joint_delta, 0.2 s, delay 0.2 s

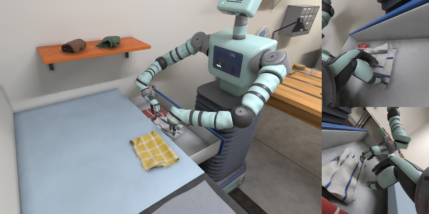R joints 39 49 -38 93 119 -73 -45, 462 -150 778, 0 21 -98, 0 98 21, 30, tips 12 18 104, 18 61 105, 4 60 105. L joints 64 25 -71 76 116 -70 -50, 422 -25 718, -1 0 -100, 48 88 0, 38, tips 12 -14 104, 18 -65 105, 3 -65 105. Torso joints 209. Base. Camera 977 623 1414, -49 -69 -53, -83 56 3

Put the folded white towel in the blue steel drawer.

R500500500499501500499501t500500500i500500500m500500500 L486469501447493501457501t500500500i500500500m500500500 B500500500
